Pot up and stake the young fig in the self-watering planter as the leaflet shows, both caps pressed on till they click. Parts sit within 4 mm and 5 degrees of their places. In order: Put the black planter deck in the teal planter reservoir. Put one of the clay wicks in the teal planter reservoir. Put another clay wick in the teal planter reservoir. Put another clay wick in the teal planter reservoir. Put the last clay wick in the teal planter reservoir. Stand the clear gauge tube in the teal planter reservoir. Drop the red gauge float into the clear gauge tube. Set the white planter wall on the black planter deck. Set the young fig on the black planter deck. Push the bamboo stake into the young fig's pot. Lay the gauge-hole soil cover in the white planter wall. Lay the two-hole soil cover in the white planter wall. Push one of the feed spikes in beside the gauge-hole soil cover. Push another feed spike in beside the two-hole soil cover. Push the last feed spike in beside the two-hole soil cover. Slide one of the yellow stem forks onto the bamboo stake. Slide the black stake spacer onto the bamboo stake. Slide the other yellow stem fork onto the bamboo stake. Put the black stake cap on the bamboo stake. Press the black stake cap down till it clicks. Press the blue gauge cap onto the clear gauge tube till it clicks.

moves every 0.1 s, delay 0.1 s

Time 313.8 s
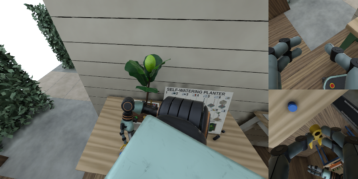C543 R487651300494583445575468443013t500493645i512522650m488523646e567616312 L412659216439563549569511572042t500530646i512471647m488471646e505602137 E444543

B435482458
B439483460
B443484462
B451486467
B461488474
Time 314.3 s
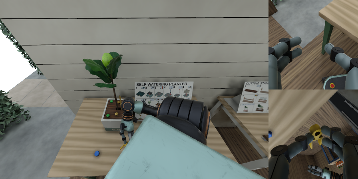C543 R487651300494583445575468442013t500493645i512522650m488523646e566616313 L412659216439563549569511572042t500530646i512471647m488471646e504602137 E444543

B472492482
B484495490
hold
hold
hold
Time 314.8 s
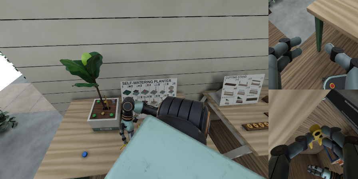C543 R487651300493583445575468442013t500493645i512522650m488523646e566616313 L412659216439563549569511572042t500530646i512471647m488471646e504602137 E444543

hold
hold
R496496508500503500500
R490492518500505499500
R487488527500508499500
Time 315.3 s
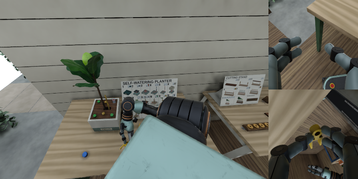C543 R486650301493583445574468441013t500493645i512522650m488523646e566616314 L412659216439563549569511572042t500530646i512471647m488471646e505602137 E444543

R486486531500509500500
R486483536500511500500
R485481539500513499500
R484480542500515499500
R484480543500516499500
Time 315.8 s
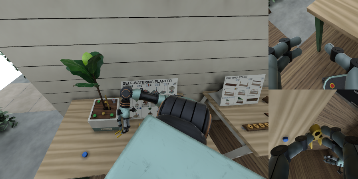C543 R479642318485584447562467429013t500493645i512522650m488523646e564605331 L412659216439563549569511572042t500530646i512471647m488471646e505602137 E444543

R485479544500516499500
R487477543500516499500
R488475543500517499500
R489473543500516499500
R490472540500515499500
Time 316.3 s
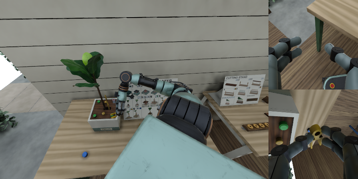C543 R471630341472584454538465414013t500493645i512522650m488523646e562592344 L412659216439563549569511572042t500530646i512471647m488471646e505602137 E444543

R491471538500513499500
R491473533500511499500
R491475528500510499500
R491479522500508499500
R490484518500507500500
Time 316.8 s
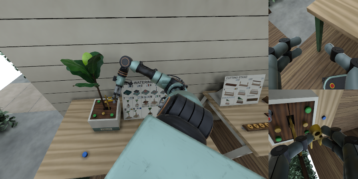C543 R466615360464584460518464408013t500493645i512522650m488523646e555588349 L412659216439563549569511572042t500530646i512471647m488471646e505602137 E444543

R487492511500505500500
R484498506501503500500
R484503501
R486506500500501500500
R491505499
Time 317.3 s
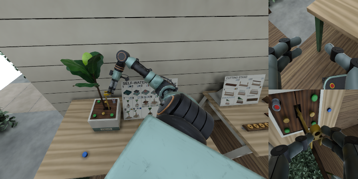C543 R460611366461585463510464407013t500493645i512522650m488523646e543594349 L412659216439563549569511572042t500530646i512471647m488471646e505602137 E444543

hold
R500501499501500500500
hold
hold
R496500501499498500500
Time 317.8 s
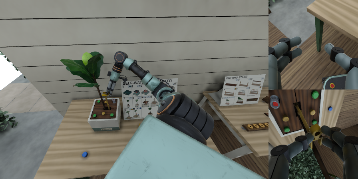C543 R457612366461585464510465407013t500493645i512522650m488523646e540596348 L412659216439563549569511572042t500530646i512471647m488471646e505602137 E444543

R491500502499496500500
R484501501
R481502499
R483502498
R487501498
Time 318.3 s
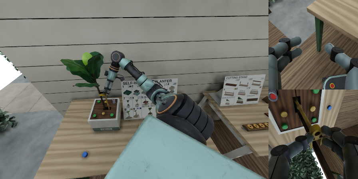C543 R452612367462584461513464408013t500493645i512522650m488523646e530599347 L412659216439563549569511572042t500530646i512471647m488471646e505602137 E444543

R493501499
hold
hold
hold
R501501499
R501502500499500500500
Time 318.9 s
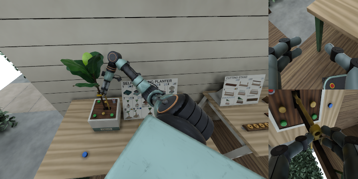C543 R448612367462584462513464408013t500493645i512522650m488523646e525601346 L412659216439563549569511572042t500530646i512471647m488471646e505602137 E444543

R501504500
R501506500
R501509499
R501511499
R500516499
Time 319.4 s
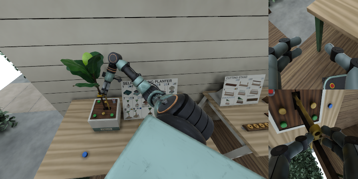C543 R448614367462584461513463408013t500493645i512522650m488523646e526601346 L412659216439563549569511572042t500530646i512471647m488471646e505602137 E444543

R500521499
R500526499
R501528500
R500528500
R500529499
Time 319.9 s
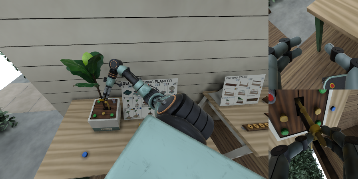C543 R448625367462584461513463408013t500493645i512522650m488523646e528605343 L412659216439563549569511572042t500530646i512471647m488471646e505602137 E444543

R500527499
R501526499
R501521500
R500517499
R500510499
